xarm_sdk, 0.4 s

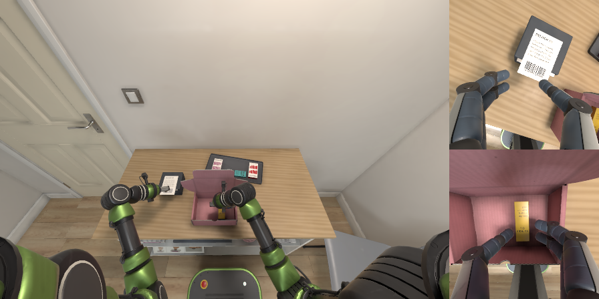R 429 6 91, 24 2 -97, 7 -100 -1, 35, tips 0 -26 145, 12 26 147, -12 26 147. L 477 318 133, 43 5 -90, 30 -95 9, 48, tips 0 33 145, 12 -32 147, -12 -32 147. Base. Camera 111 0 853, 67 -1 -74, -1 -100 0
right.set_servo_cartesian([429.3, 5.9, 91.2, -179.7, -14.2, 3.8])
right.set_gripper_position(234)
right.move_thumb(0.0, -26.0, 145.3)
right.move_index(11.5, 25.6, 146.6)
right.move_middle(-11.5, 26.1, 146.8)
left.set_servo_cartesian([476.9, 318.4, 133.2, 174.6, -24.8, 19.7])
left.set_gripper_position(324)
left.move_thumb(0.0, 33.2, 145.1)
left.move_index(11.5, -31.9, 146.8)
left.move_middle(-11.5, -31.9, 146.8)
base.move(0.0, 0.0, 0.0)

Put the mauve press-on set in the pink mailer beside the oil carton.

right.set_servo_cartesian([407.3, 7.6, 121.5, -179.8, -14.0, 3.8])
right.set_gripper_position(233)
right.move_index(11.5, 25.7, 146.5)
right.move_middle(-11.5, 25.7, 146.8)
left.set_servo_cartesian([477.0, 318.5, 133.0, 174.6, -24.8, 19.7])
left.set_gripper_position(325)
left.move_thumb(0.0, 33.5, 145.2)
left.move_index(11.5, -31.4, 146.7)
left.move_middle(-11.5, -31.4, 146.7)
